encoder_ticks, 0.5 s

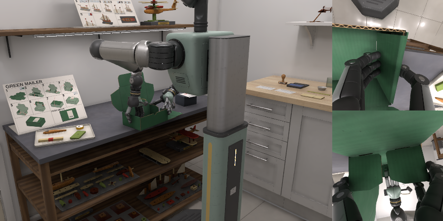R joints 75 53 -113 96 -17 36 -40, 476 -98 859, -9 87 -49, -100 -5 8, 126, tips 0 -93 133, 23 87 138, 0 92 135, -23 67 148. L joints 94 19 -116 106 -73 -4 91, 454 108 845, 0 14 -99, -8 99 14, 30, tips 0 25 145, 23 -24 147, 0 -23 147, -23 -23 146. Torso joints 748. Base. Camera -847 1070 1423, 69 -65 -31, -69 -73 -1
2906,2654,764,3146,1850,2459,1592,126,0,-93,133,23,87,138,0,92,135,-23,67,148,3118,2260,732,3250,1214,2007,3081,30,0,25,145,23,-24,147,0,-23,147,-23,-23,146,748,0,0,2048

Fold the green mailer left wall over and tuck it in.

2906,2653,764,3143,1849,2462,1592,126,0,-92,134,23,88,137,0,90,136,-23,68,147,3100,2269,725,3239,1234,1997,3062,26,0,21,145,23,-24,147,0,-22,146,-23,-24,147,747,0,0,2048
